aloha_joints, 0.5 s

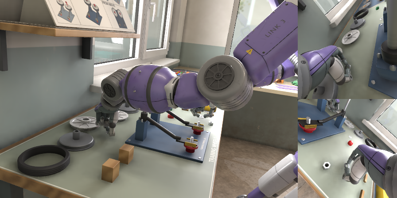R joints -12 40 -5 117 25 -40 9, 304 -263 6, 0 0 -100, 97 26 0, 7, tips 18 31 106, 18 62 108, 6 44 66, -10 41 59. L joints 52 14 -31 60 47 -51 -36, 568 96 7, 0 0 -100, -71 71 0, 7, tips 18 -31 107, 18 -62 108, 6 -43 66, -10 -41 59. Torso joints 472. Base. Camera 231 756 349, 29 -92 -27, -94 -33 10
[0.912, 0.246, -0.533, 1.046, 0.824, -0.892, -0.621, 0.07, 0.018, -0.031, 0.107, 0.018, -0.062, 0.108, 0.006, -0.043, 0.066, -0.010, -0.041, 0.059, -0.201, 0.693, -0.089, 2.038, 0.431, -0.701, 0.156, 0.07, 0.018, 0.031, 0.106, 0.018, 0.062, 0.108, 0.006, 0.044, 0.066, -0.010, 0.041, 0.059, 0.472, 0.000, 0.000, 0.000]

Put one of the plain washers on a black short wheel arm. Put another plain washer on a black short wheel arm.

[0.910, 0.258, -0.531, 1.090, 0.815, -0.921, -0.592, 0.03, 0.018, -0.033, 0.106, 0.019, -0.058, 0.107, 0.006, -0.044, 0.066, -0.010, -0.041, 0.060, -0.212, 0.704, -0.071, 2.076, 0.437, -0.728, 0.168, 0.00, 0.018, 0.033, 0.105, 0.018, 0.058, 0.106, 0.006, 0.045, 0.064, -0.010, 0.042, 0.058, 0.472, 0.000, 0.000, 0.000]
